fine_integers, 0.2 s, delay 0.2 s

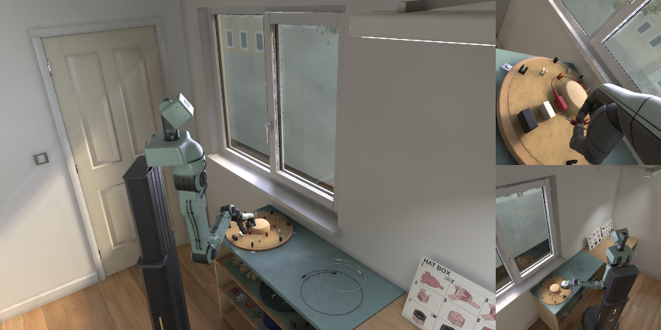R 268 474 84, 22 0 -98, 49 87 11, 0, tips 22 44 128, 26 66 131, 8 54 76, -13 51 68. Base. Camera 434 -1442 1381, -7 91 -41, 100 5 -6
26812,47441,8445,7529,28290,808,0,2246,4422,12787,2561,6571,13104,781,5437,7612,-1347,5138,6792,0,0,0

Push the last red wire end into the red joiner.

25030,49676,11995,10145,29405,357,27,2431,5916,11979,2771,5074,12180,783,5446,7614,-1345,5141,6784,4,0,-3
